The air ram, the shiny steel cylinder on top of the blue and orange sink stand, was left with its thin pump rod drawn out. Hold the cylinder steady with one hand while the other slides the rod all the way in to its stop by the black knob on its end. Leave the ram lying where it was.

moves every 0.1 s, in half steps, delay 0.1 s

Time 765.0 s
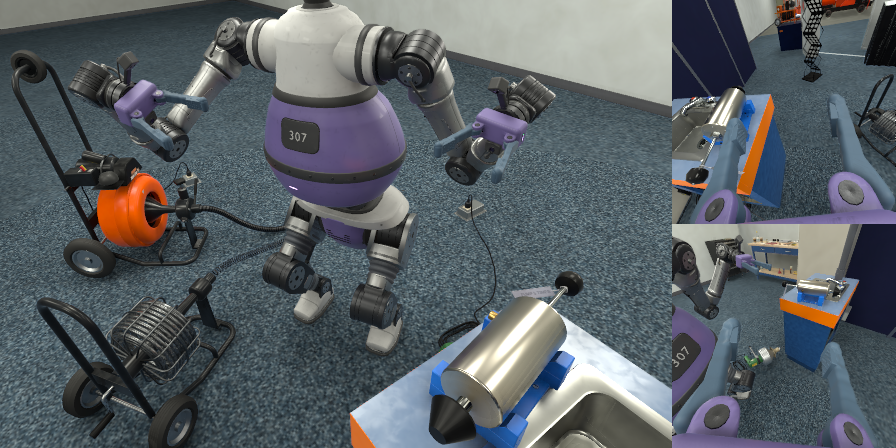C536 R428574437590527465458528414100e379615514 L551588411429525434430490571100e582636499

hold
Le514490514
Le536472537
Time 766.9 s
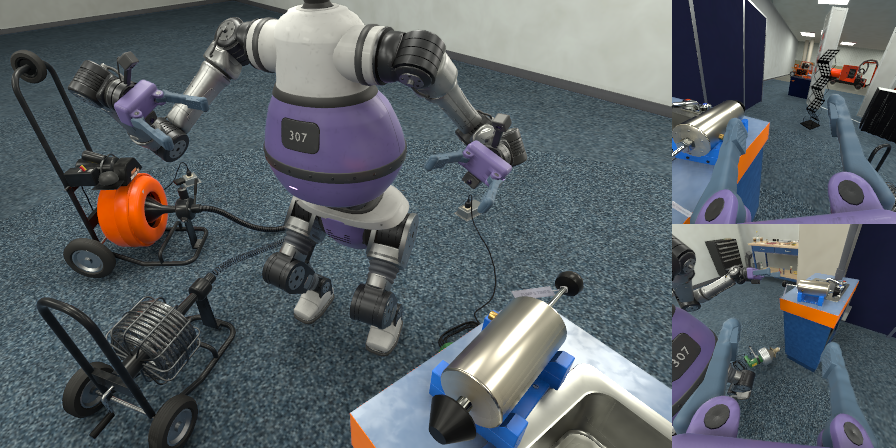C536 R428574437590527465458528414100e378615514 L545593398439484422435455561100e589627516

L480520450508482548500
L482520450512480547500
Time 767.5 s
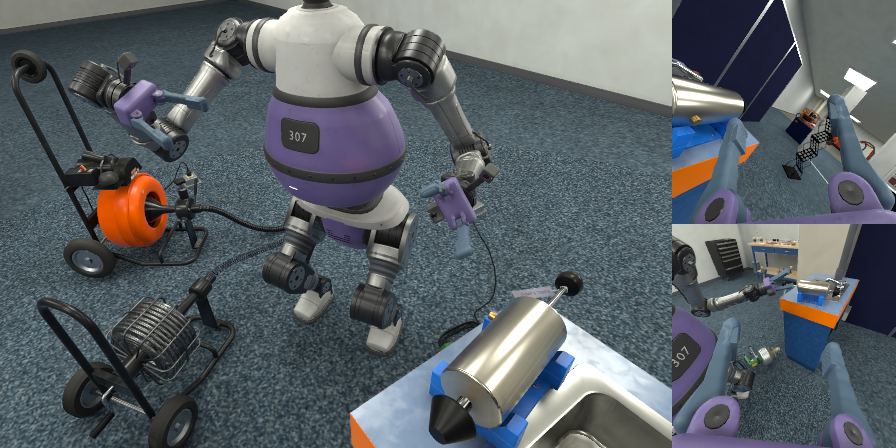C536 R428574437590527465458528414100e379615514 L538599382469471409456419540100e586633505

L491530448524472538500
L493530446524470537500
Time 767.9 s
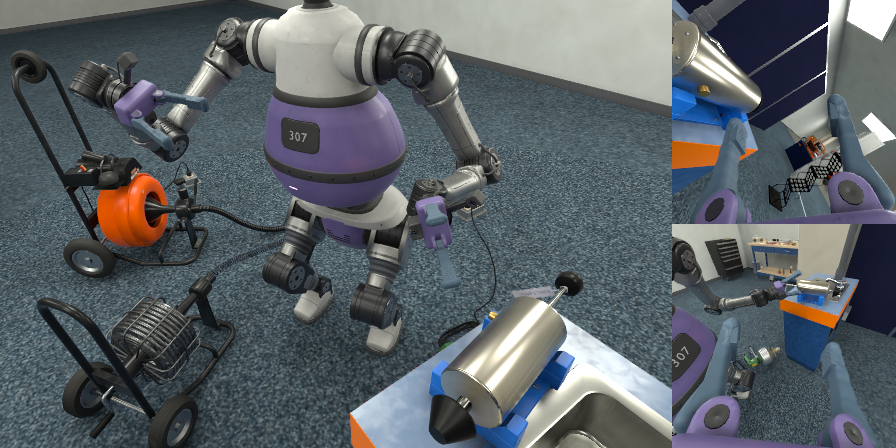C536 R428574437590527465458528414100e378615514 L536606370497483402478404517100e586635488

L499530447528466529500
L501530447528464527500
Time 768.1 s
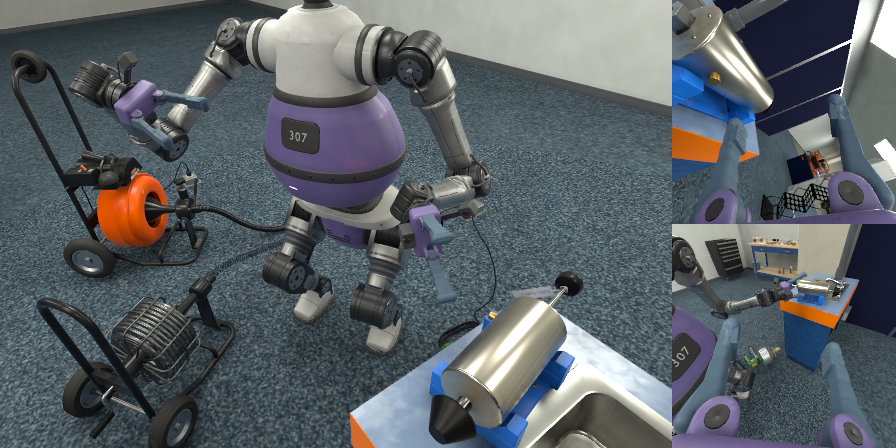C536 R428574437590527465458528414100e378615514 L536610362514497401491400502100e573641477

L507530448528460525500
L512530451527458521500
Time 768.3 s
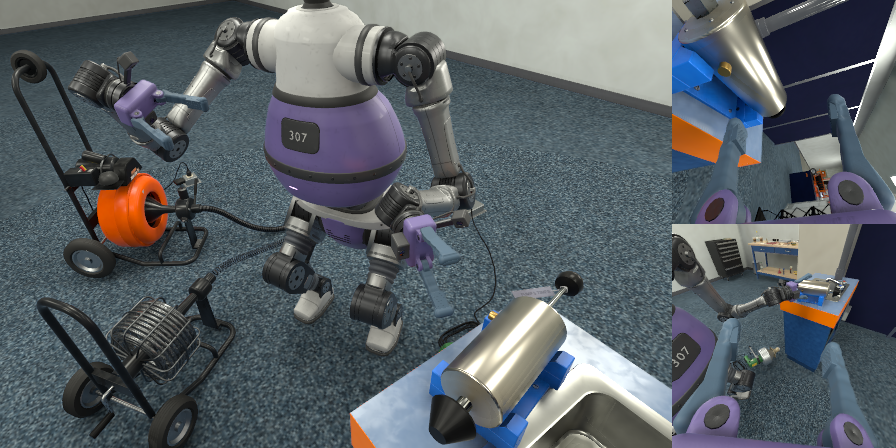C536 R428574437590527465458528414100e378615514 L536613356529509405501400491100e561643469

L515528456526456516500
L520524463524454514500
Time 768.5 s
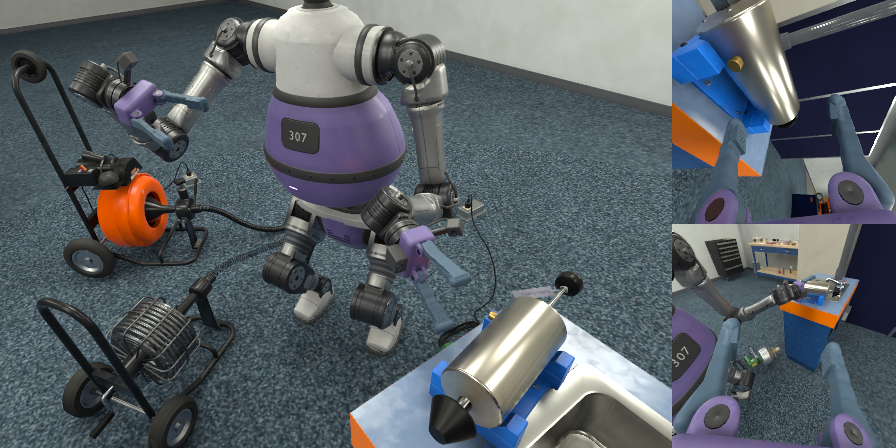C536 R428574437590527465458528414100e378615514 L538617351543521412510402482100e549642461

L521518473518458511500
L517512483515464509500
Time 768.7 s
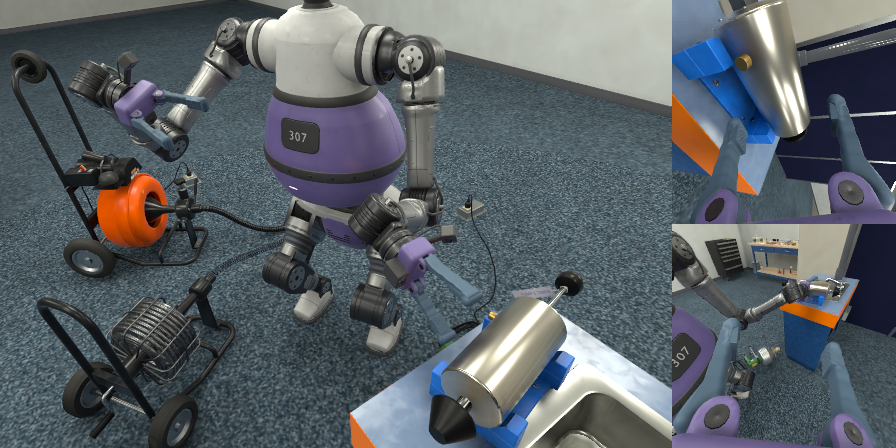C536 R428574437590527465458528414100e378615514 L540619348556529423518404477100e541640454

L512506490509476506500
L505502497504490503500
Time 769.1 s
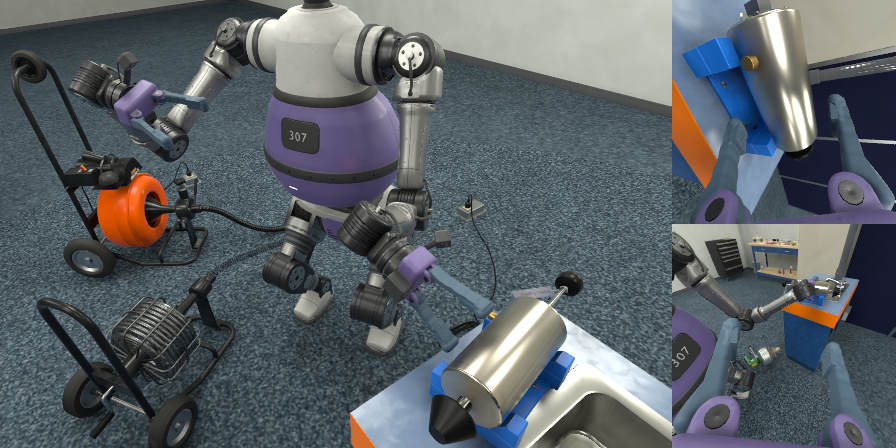C536 R428574437590527465458528414100e378615514 L542620347563534431523406475100e536638450

hold
L512506490
L523512482
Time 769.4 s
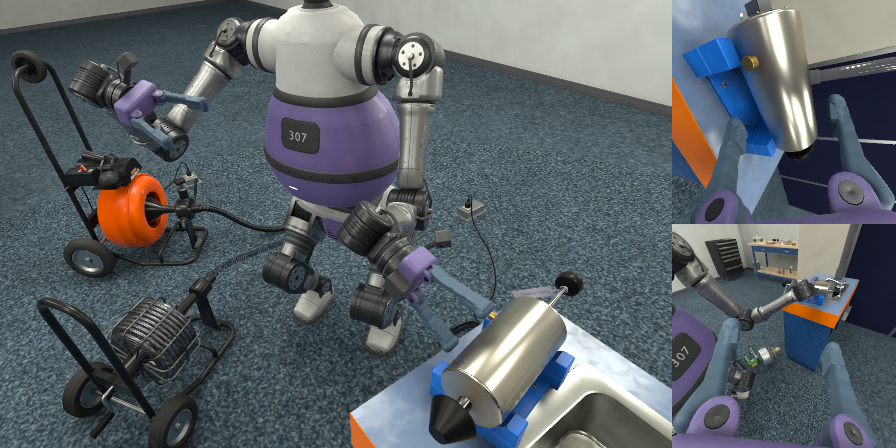C536 R428574437590527465458528414100e379615514 L542620346563534431523406475100e536638450

L531518473
L532518467500500500500
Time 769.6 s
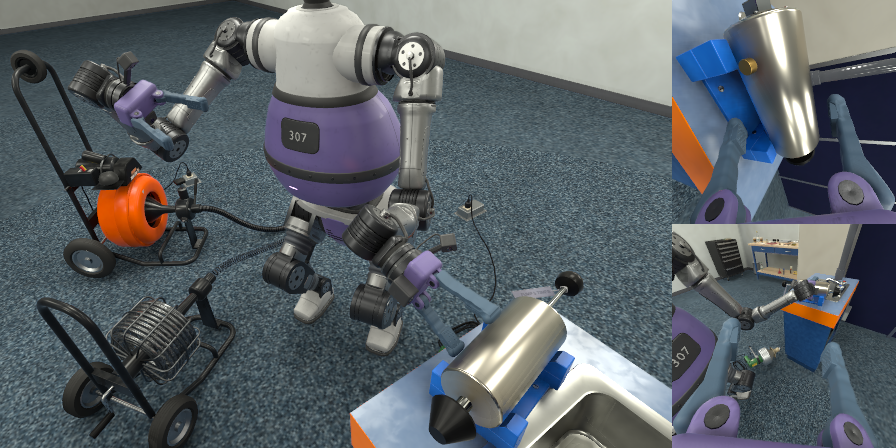C536 R428574437590527465458528414100e378615514 L545622344563534431523406475100e538637449

L532516469
L525514474
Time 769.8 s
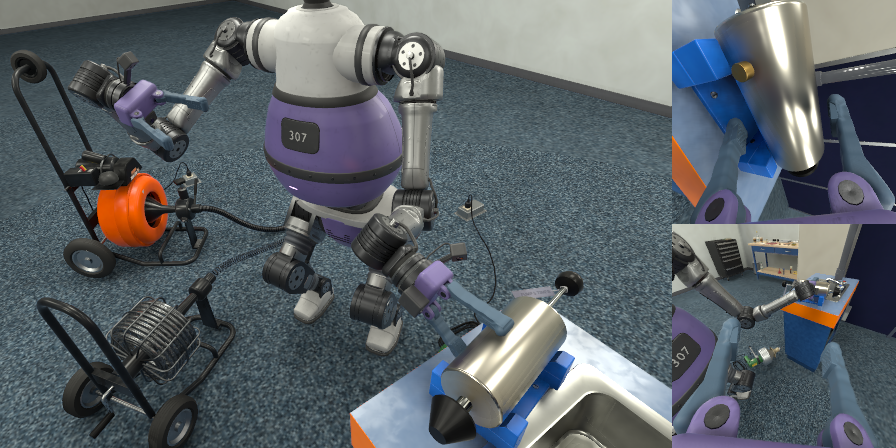C536 R428574437590527465458528414100e378615514 L549624340564534431523406475100e540636447

L520510479
L515508484
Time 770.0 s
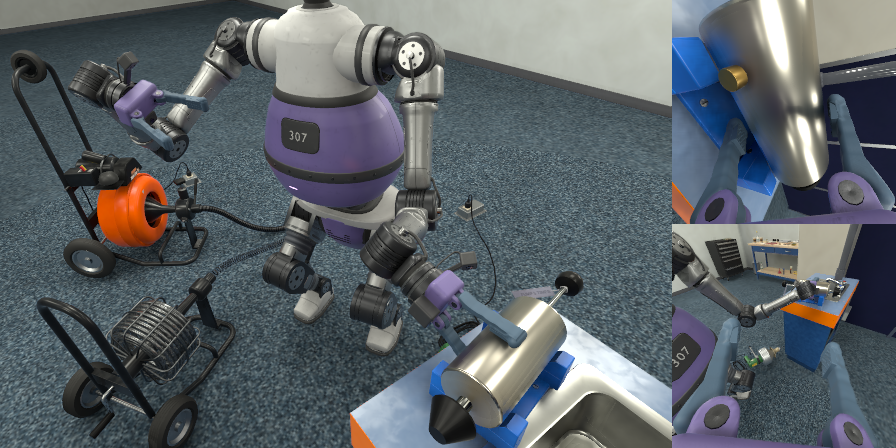C536 R428574437590527465458528414100e378615514 L552625337564534431523406475100e541636446

hold
hold
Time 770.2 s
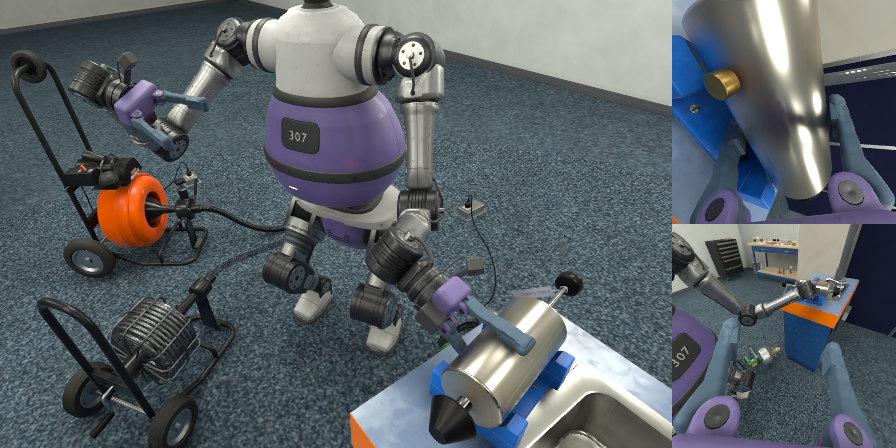C536 R428574437590527465458528414100e378615514 L553626336564534431523406475100e541635445

L500500500500500500460
L500500500500500500460
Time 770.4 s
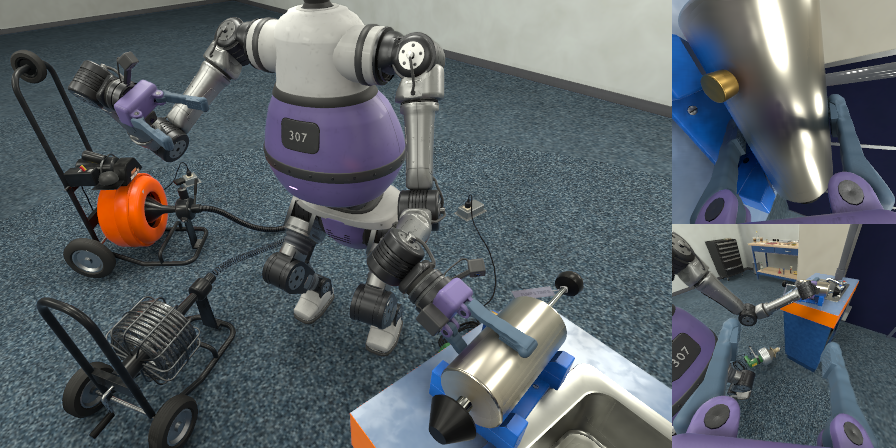C536 R428574437590527465458528414100e379615514 L553626336564534431523406475100e541635445

L500500500500500500460
L500504502500500500460
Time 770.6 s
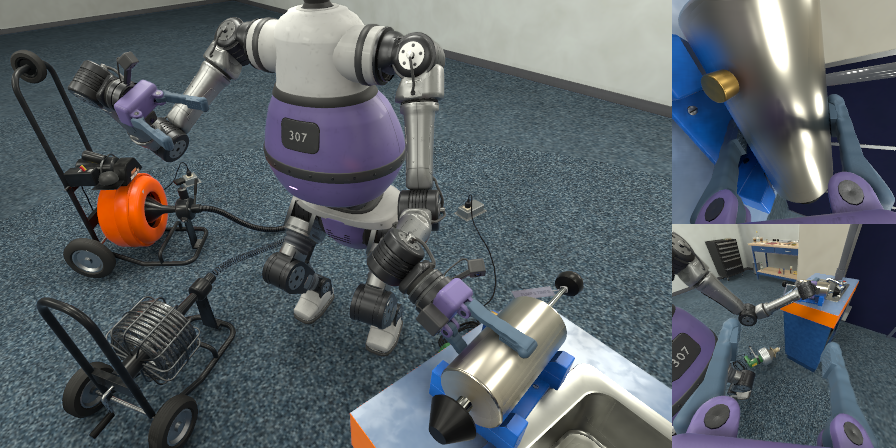C536 R428574437590527465458528414100e378615514 L553625336564534431523406475092e541635445

L500504502500500500490
L500504502502500500490
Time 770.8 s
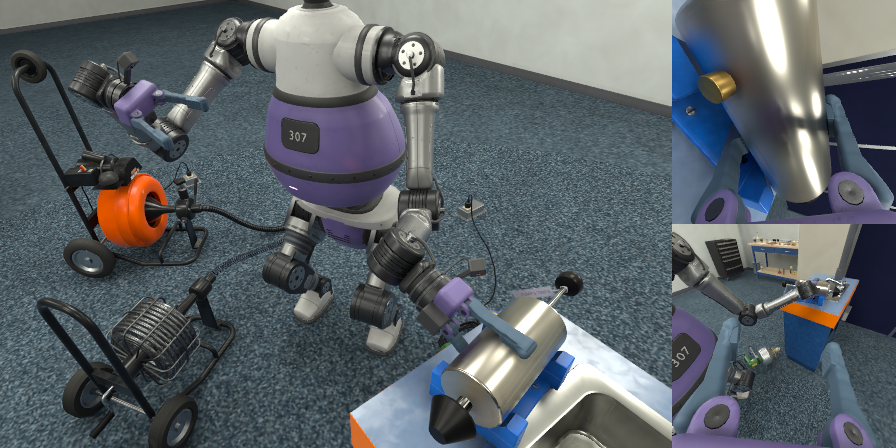C536 R428574437590527465458528414100e378615514 L553625336564534431523406475091e541635445

L500504500502500500490
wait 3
L500504502500500500500
hold
hold
L495494503
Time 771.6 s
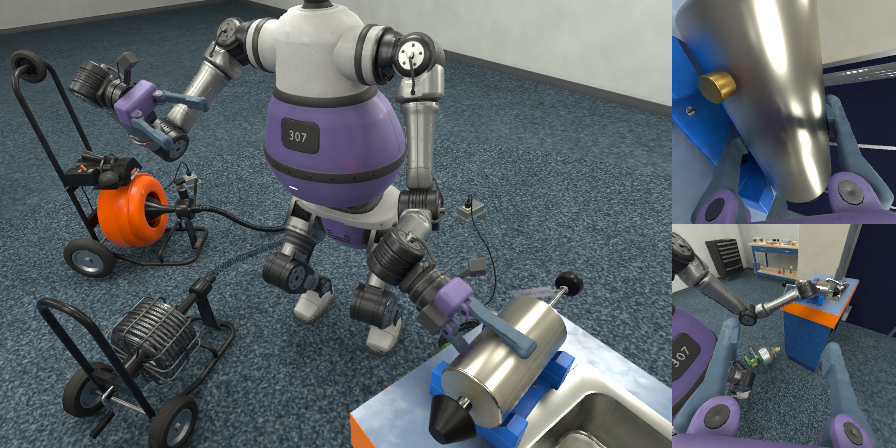C536 R428574437590527465458528414100e378615514 L553625336564534431523406475091e541635445

L493482507500500498500
L485464516489500490500
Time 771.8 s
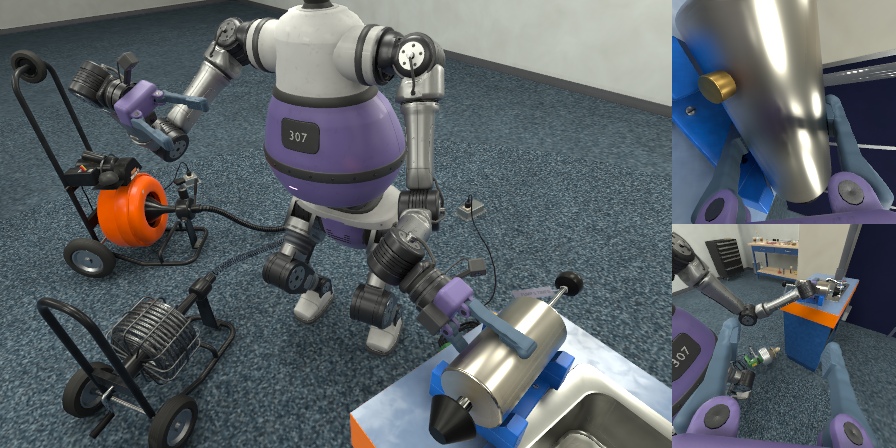C536 R428575436590527465458528414100e378615514 L553625336564534431523406475091e541635445

L478444525477500478500
L473432528468500470500
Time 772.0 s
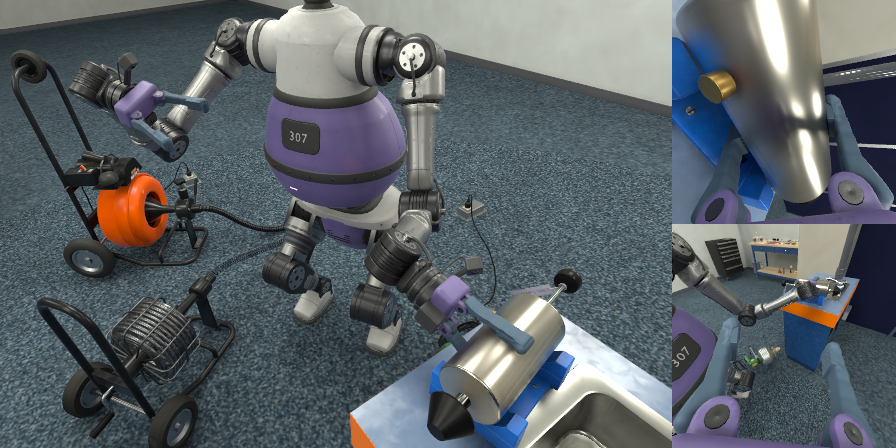C536 R428574436590527465458528414100e378615513 L552622338566524429516403482091e542637447

L473428526461500465500
L480426523458500461500
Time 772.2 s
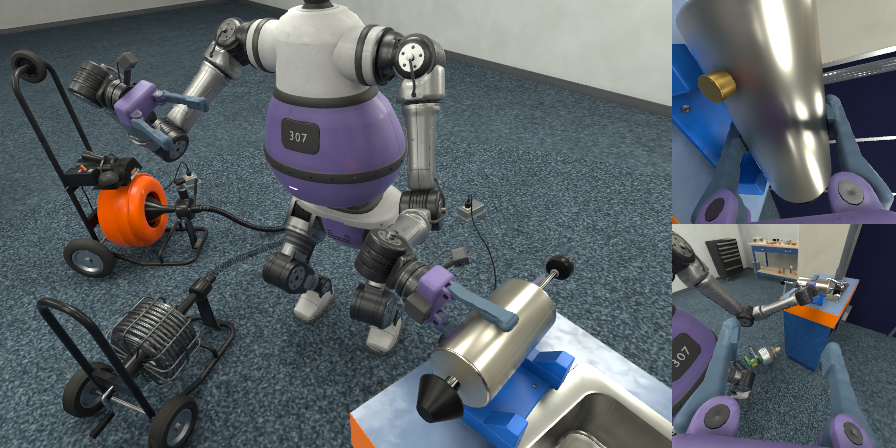C536 R428574437590527465458528414100e378615513 L548616341568506427504400496091e545638449

L482426521458502461500
L481426519458502461500
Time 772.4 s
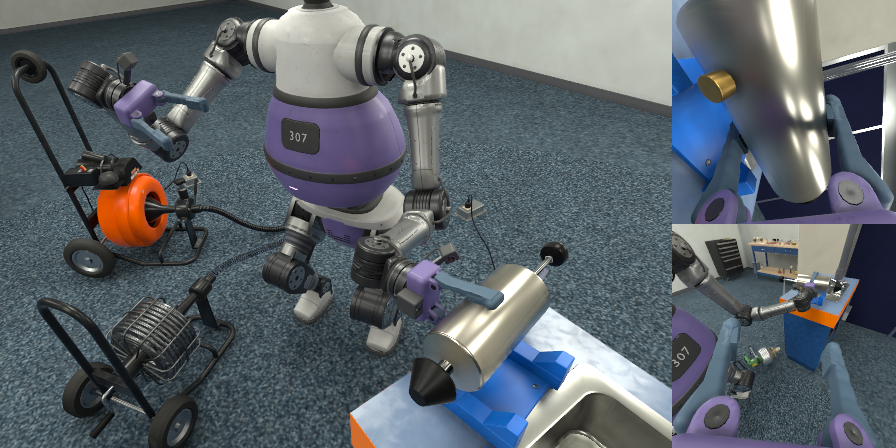C536 R428574436590527465458528414100e378615513 L547612342568489427493401508091e546638450

L481432519460500461500
L483434519460500463500
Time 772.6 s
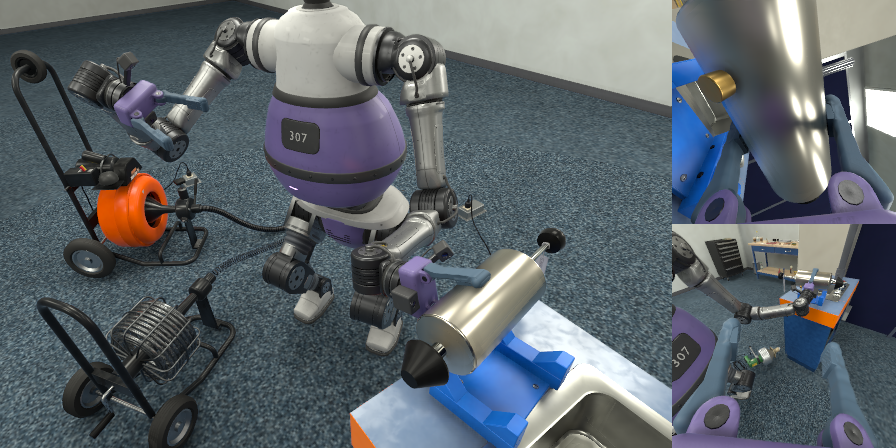C536 R428574437590527465458528414100e378615513 L545606344564469430479405523091e550638450

L485434520463500465500
L489438516477500478500
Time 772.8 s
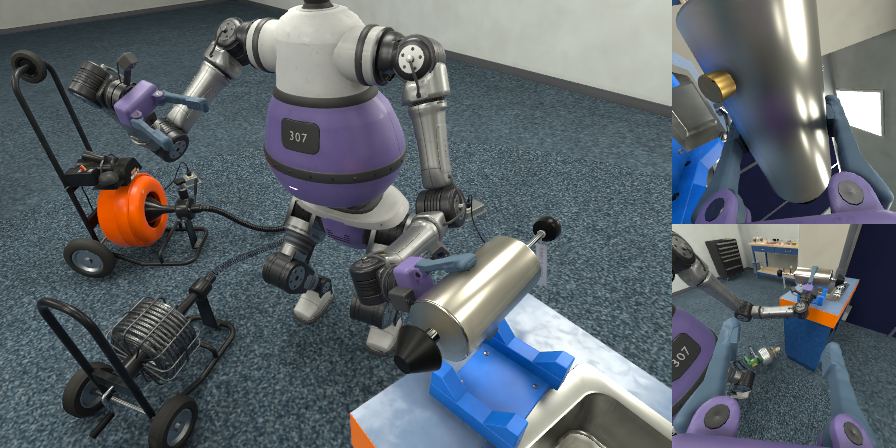C536 R428574436590527465458528414100e378615513 L543601346559451436467413537091e554637449

L494448511
L497462508
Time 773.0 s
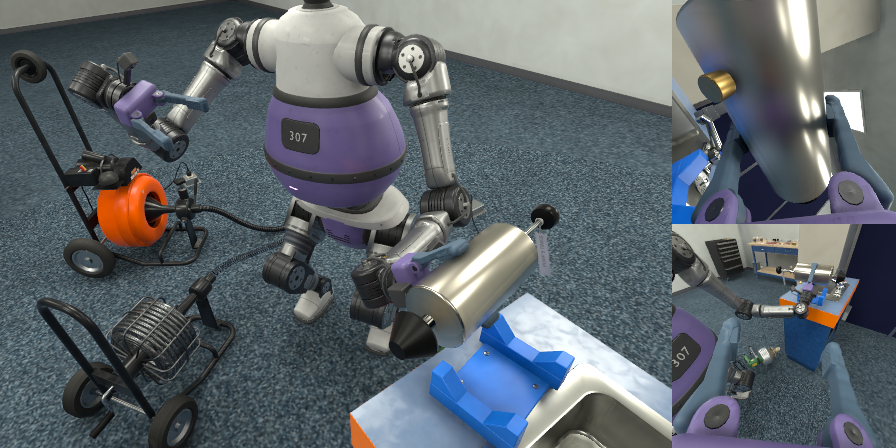C536 R428574436590527465458528414100e378615514 L541596348556443439462418542091e556635447

hold
hold
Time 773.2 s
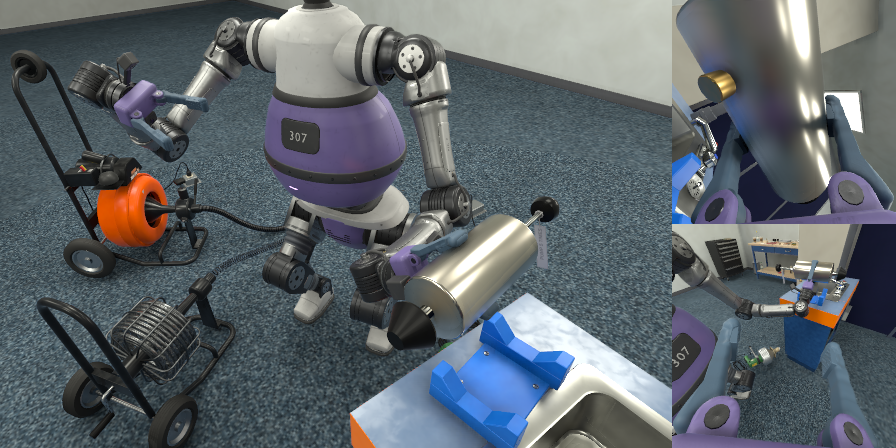C536 R428574437590527465458528414100e378615514 L541594349556443439462418542091e556635447

hold
hold
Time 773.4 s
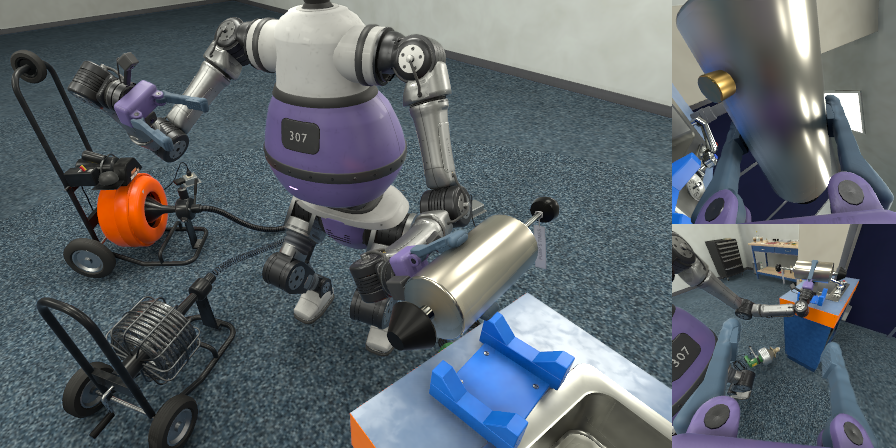C536 R428574436590527465458528414100e378615514 L541594349556443439462418542091e556635447

hold
L490476511498508498500e518498503
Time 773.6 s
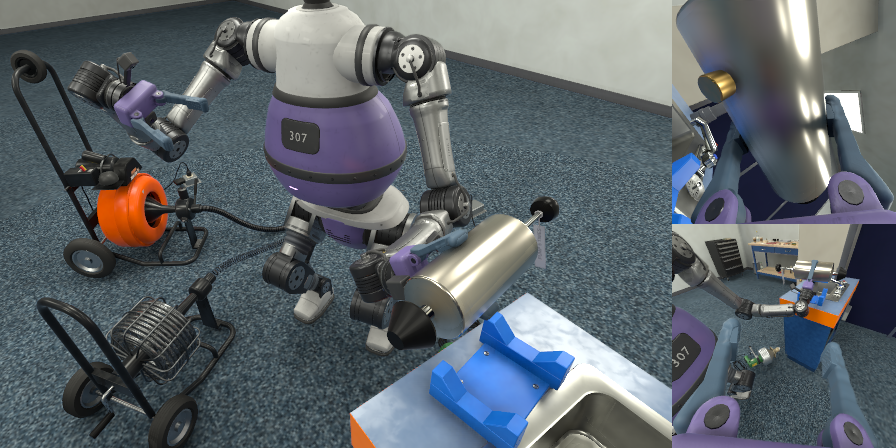C536 R428574436590527465458528414100e378615514 L541594349556443439462418542091e556635447

L476464522498518498500e528502513
L463460536500530500500e536506526
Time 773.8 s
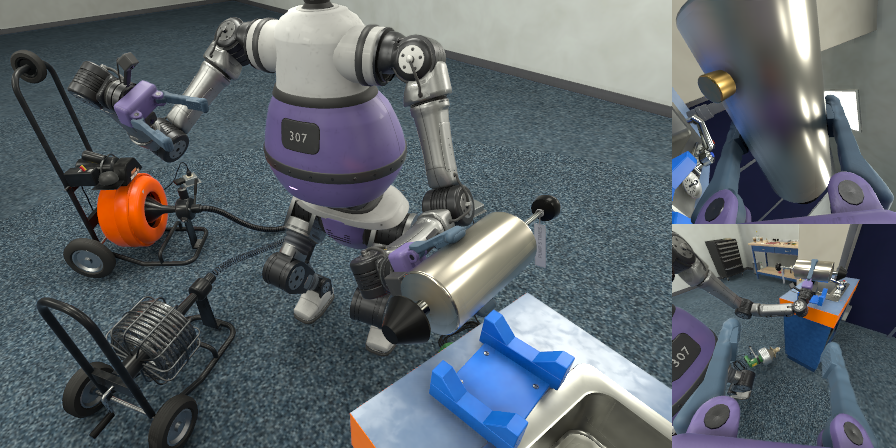C536 R428575436590527465458528414100e378615513 L538591351551443436464418545091e559636448

L454462547500538500500e545504536
R499502496510504500500 L444464558498544500500e551500537
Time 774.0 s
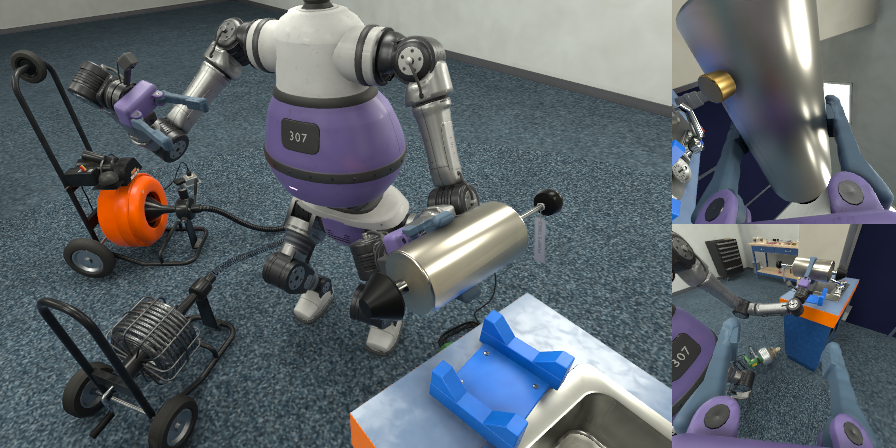C536 R428574436590527465458528414100e378615513 L535589354544444430470417548091e561636450

R498508486520508499500 L439466563498546500500e555498536
R498514477527512498500 L435472564498548498500e556494532
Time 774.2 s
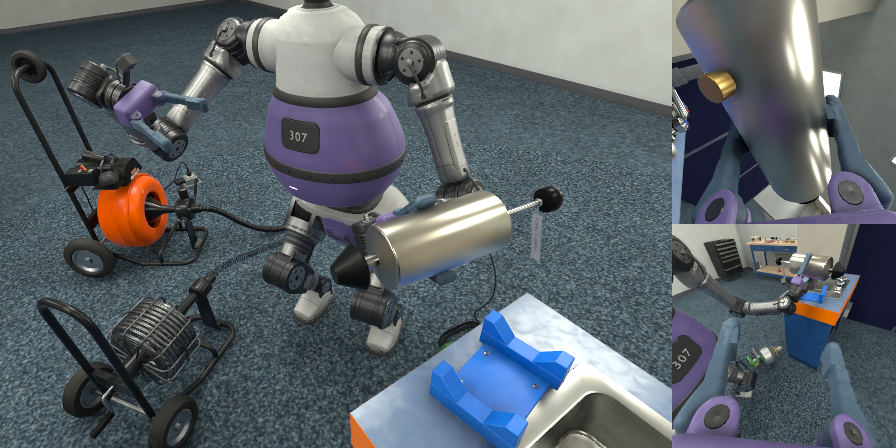C536 R428575435589530465455535418100e378614513 L526586363527444422482417553091e570636457

R499518471531512497500 L435476564496550499500e557486526
R497518467533514497500 L434480566498550500500e556480519
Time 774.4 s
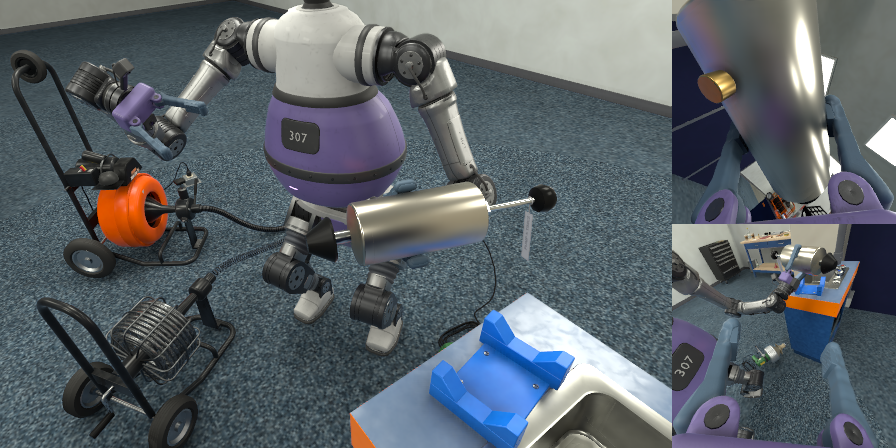C536 R428577432588532464453543423100e378613512 L521585368515443419490418556091e573636459

R498520465533514497500 L436480564498550500500e553478513
R498520465533514497500 L434482566498550500500e550476506
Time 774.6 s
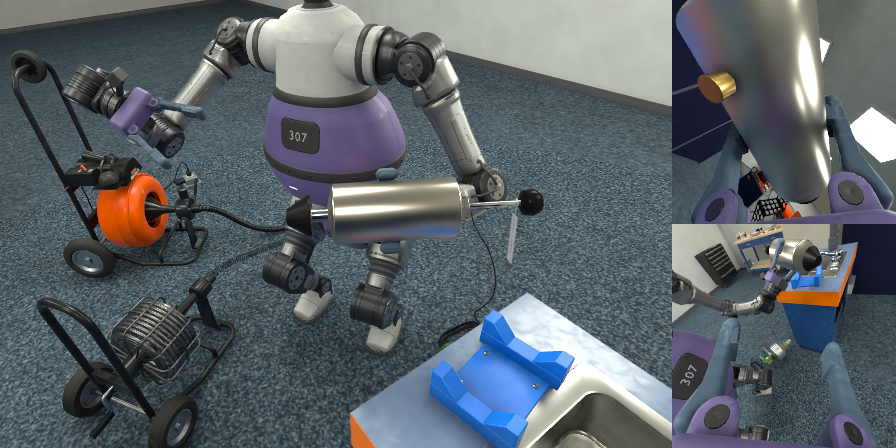C536 R427580427586537464449555434100e378610509 L512584377494443418504418556091e582632462

R500520464533514499500 L434484566498548500500e545474499
R500520464531514499500 L436484566499548504500e535476496
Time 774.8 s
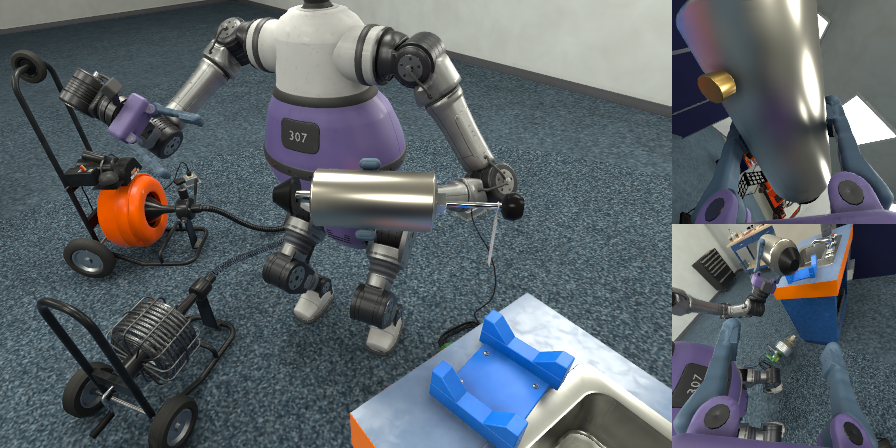C536 R427582423584541465446563445100e378608506 L504584385478444420515417554091e587629463

R500522465531512497500 L436484566500550510500e526480492
R502524466533512497500 L436486568504550513500e516484489
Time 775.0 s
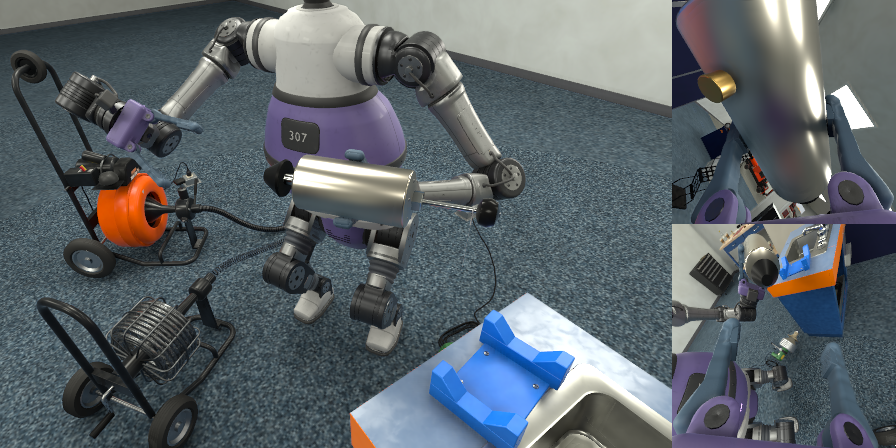C536 R427585418583544467445570455100e379606503 L497584392465443425529418549091e590627462

R502522464533514499476 L436488566506550513500e511490486
R504522464533514499500 L436488568508550513500e505494485
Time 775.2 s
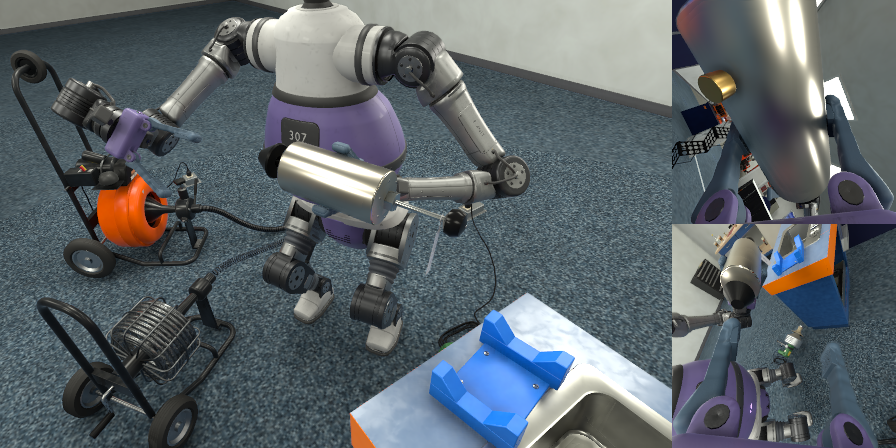C536 R427588414582548468443576468100e380603500 L490584400454444431542418539091e591626461

R506522466533514499500 L436490568508550512500e499492480
R507524469531514497500 L436490568510550512500e496494475
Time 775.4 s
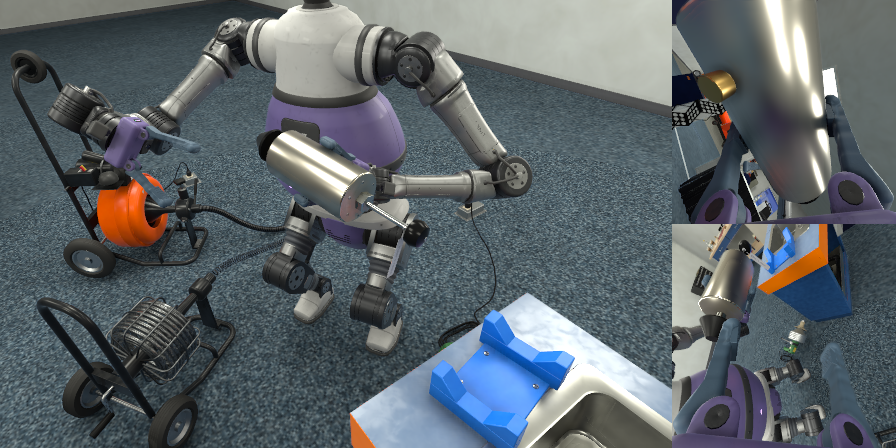C536 R428590410581552471442580481086e382600496 L482584408443444439552419526091e591625459

R507524469531514497500 L436492566511550510500
R510526467533514499500 L438492569511548508500
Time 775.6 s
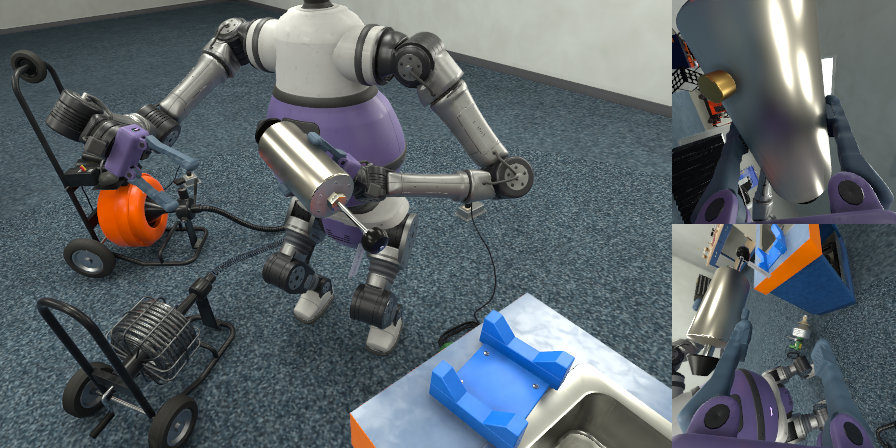C536 R429593406580554473443582494076e384598493 L475585416434445449559420511091e590624456

R511524469533514499500 L438492569513548508500
R516526474533514499500 L438492569515550507500
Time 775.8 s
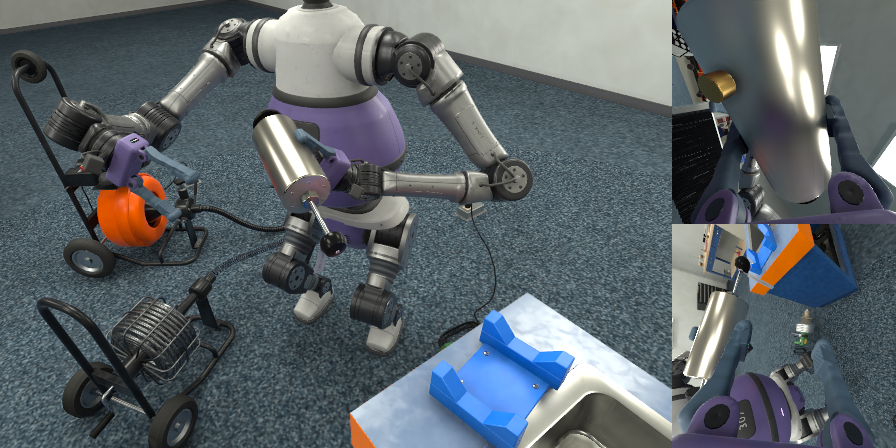C536 R430596403579557476443582508076e386595490 L468585424427446459561421495091e588624454

R520526477531514499500 L438494567513550504500
R521524481531514497500 L445496564512546504500
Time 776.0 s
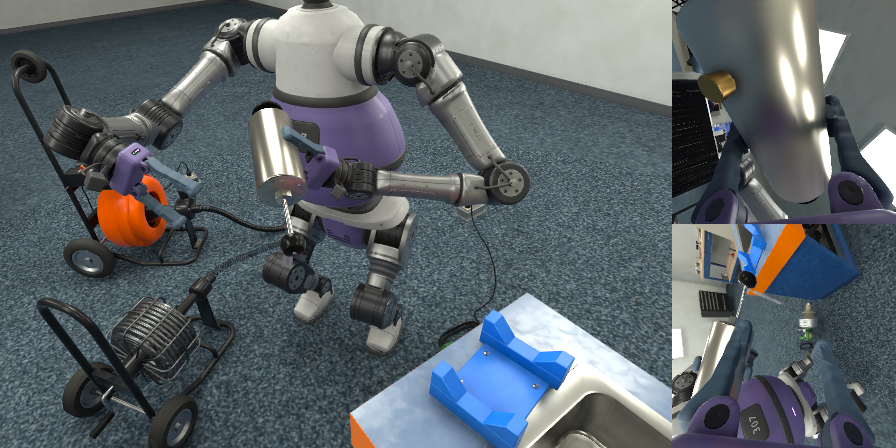C536 R432599400578559480445581521076e389593487 L461586431420447471559423478091e585624449

R520522487531512497500 L450496557512542502500
R517516493527510498500 L461494542510534502500
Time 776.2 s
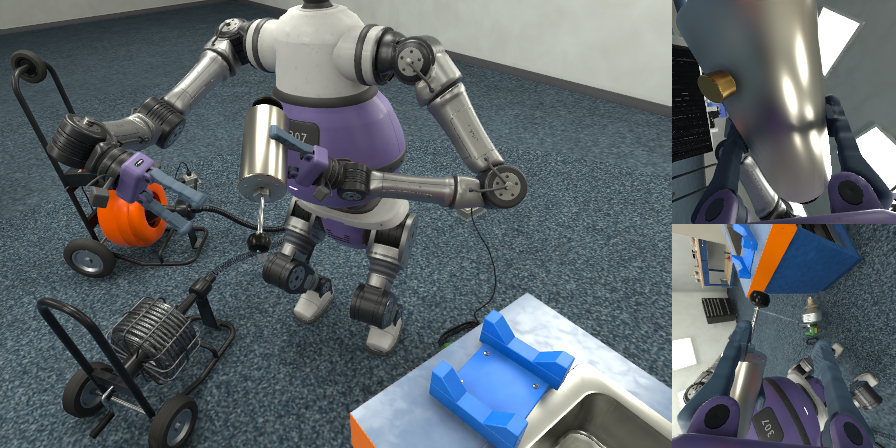C536 R434602398578560482447579531076e391592486 L457587437417448480556424467091e584624447

R512508498520508499500 L473490530506524503500
R506504501510506500500 L485488516502512502500
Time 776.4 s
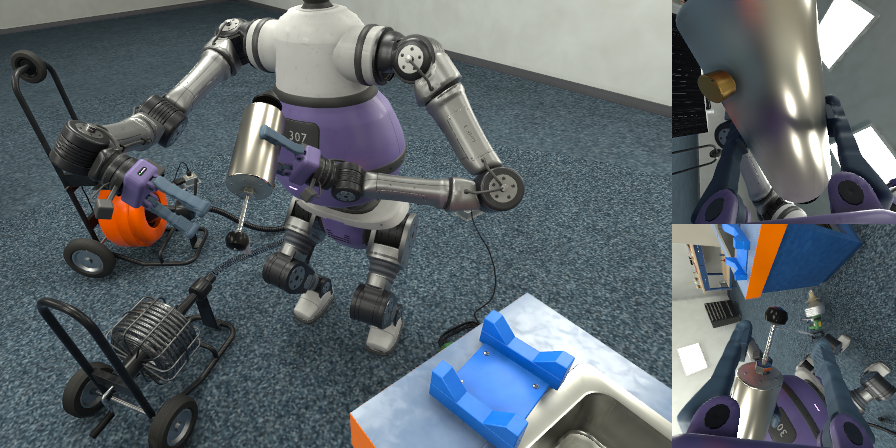C536 R436603398578561486449575542076e394590483 L453588442415449489550425456091e580622441

hold
hold
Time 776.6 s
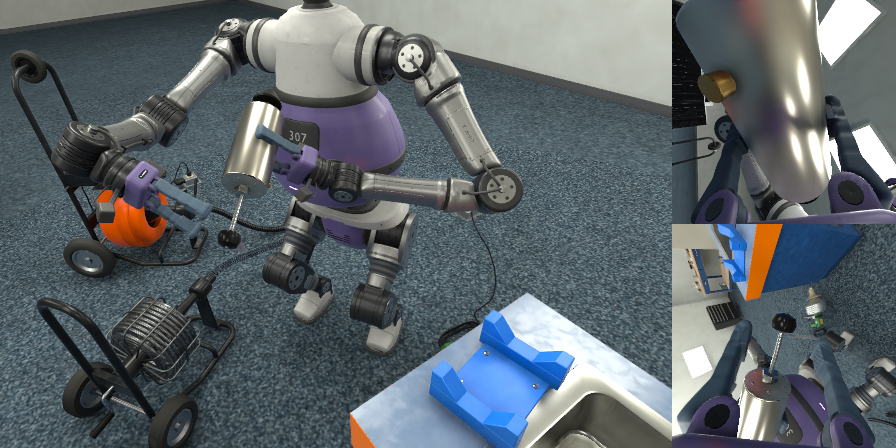C536 R436604398578561486449574543076e394590483 L452588442414449490549425456091e579622440

hold
hold
